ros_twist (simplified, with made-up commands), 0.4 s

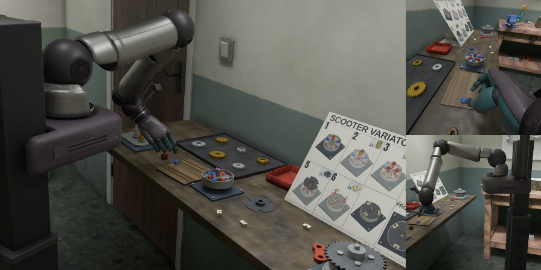R 532 58 71, 50 -21 -84, -39 -92 0, 9, tips 15 30 125, 16 64 126, 6 44 74, -10 40 66, -22 39 59. Base. Camera -610 -820 624, 79 52 -33, 57 -82 7

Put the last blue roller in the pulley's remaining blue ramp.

twist: {linear: {x: -0.001, y: 0.004, z: -0.017}, angular: {x: -0.01, y: -0.03, z: -0.02}}
gripper: {position: 0.008}
thumb: {thumb_x: 0.000, thumb_y: 0.000, thumb_z: 0.000}
index: {index_x: 0.000, index_y: 0.000, index_z: 0.000}
middle: {middle_x: 0.000, middle_y: 0.000, middle_z: 0.000}
ring: {ring_x: 0.000, ring_y: 0.000, ring_z: 0.000}
little: {little_x: 0.000, little_y: 0.000, little_z: 0.000}
cmd_vel: {linear: {x: 0.000, y: 0.000}, angular: {z: 0.000}}
